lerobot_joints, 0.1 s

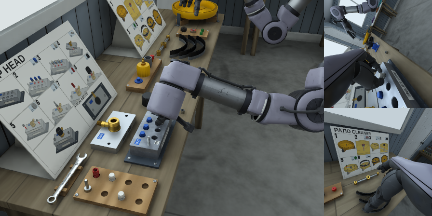R joints 25 -7 123 153 106 -139, 554 -177 1076, 28 18 -94, 62 -78 3, 96, tips 15 -12 123, 26 105 124, 5 106 125, -16 106 122, -40 102 103. L joints 21 38 85 87 -89 -101, 529 368 922, 41 -21 -89, 14 98 -17, 7, tips 15 -31 124, 22 -60 125, 5 -45 63, -12 -43 57, -28 -40 51. Torso joints 569. Base. Camera 339 1052 1474, 21 -78 -59, -97 -26 0
{"right_j1.pos": 25.2, "right_j2.pos": -7.2, "right_j3.pos": 122.8, "right_j4.pos": 152.8, "right_j5.pos": 106.2, "right_j6.pos": -139.4, "right_grip.pos": 100, "right_thumb_x.pos": 15.0, "right_thumb_y.pos": -12.0, "right_thumb_z.pos": 123.1, "right_index_x.pos": 25.9, "right_index_y.pos": 105.4, "right_index_z.pos": 124.4, "right_middle_x.pos": 5.0, "right_middle_y.pos": 106.3, "right_middle_z.pos": 125.3, "right_ring_x.pos": -16.1, "right_ring_y.pos": 106.2, "right_ring_z.pos": 121.7, "right_little_x.pos": -39.7, "right_little_y.pos": 102.0, "right_little_z.pos": 103.2, "left_j1.pos": 20.6, "left_j2.pos": 37.6, "left_j3.pos": 84.6, "left_j4.pos": 86.7, "left_j5.pos": -88.9, "left_j6.pos": -101.0, "left_grip.pos": 7, "left_thumb_x.pos": 15.2, "left_thumb_y.pos": -30.6, "left_thumb_z.pos": 124.1, "left_index_x.pos": 21.6, "left_index_y.pos": -60.1, "left_index_z.pos": 125.1, "left_middle_x.pos": 5.0, "left_middle_y.pos": -44.6, "left_middle_z.pos": 63.0, "left_ring_x.pos": -11.8, "left_ring_y.pos": -43.1, "left_ring_z.pos": 56.7, "left_little_x.pos": -27.7, "left_little_y.pos": -40.1, "left_little_z.pos": 51.0, "t1.pos": 569.3, "forward.pos": 0.0, "left.pos": 0.0, "turn_left.pos": 0.0}

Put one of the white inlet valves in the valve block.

{"right_j1.pos": 25.2, "right_j2.pos": -7.3, "right_j3.pos": 122.8, "right_j4.pos": 152.8, "right_j5.pos": 106.2, "right_j6.pos": -139.4, "right_grip.pos": 100, "right_thumb_x.pos": 15.0, "right_thumb_y.pos": -12.0, "right_thumb_z.pos": 123.1, "right_index_x.pos": 25.9, "right_index_y.pos": 105.4, "right_index_z.pos": 124.4, "right_middle_x.pos": 5.0, "right_middle_y.pos": 106.3, "right_middle_z.pos": 125.3, "right_ring_x.pos": -16.1, "right_ring_y.pos": 106.2, "right_ring_z.pos": 121.8, "right_little_x.pos": -39.7, "right_little_y.pos": 102.0, "right_little_z.pos": 103.2, "left_j1.pos": 20.7, "left_j2.pos": 37.6, "left_j3.pos": 84.6, "left_j4.pos": 86.7, "left_j5.pos": -89.0, "left_j6.pos": -101.0, "left_grip.pos": 13, "left_thumb_x.pos": 15.2, "left_thumb_y.pos": -25.6, "left_thumb_z.pos": 124.1, "left_index_x.pos": 22.1, "left_index_y.pos": -65.4, "left_index_z.pos": 125.0, "left_middle_x.pos": 5.0, "left_middle_y.pos": -44.2, "left_middle_z.pos": 64.5, "left_ring_x.pos": -11.8, "left_ring_y.pos": -42.6, "left_ring_z.pos": 58.2, "left_little_x.pos": -27.4, "left_little_y.pos": -39.6, "left_little_z.pos": 51.1, "t1.pos": 569.3, "forward.pos": 0.0, "left.pos": 0.2, "turn_left.pos": 0.0}
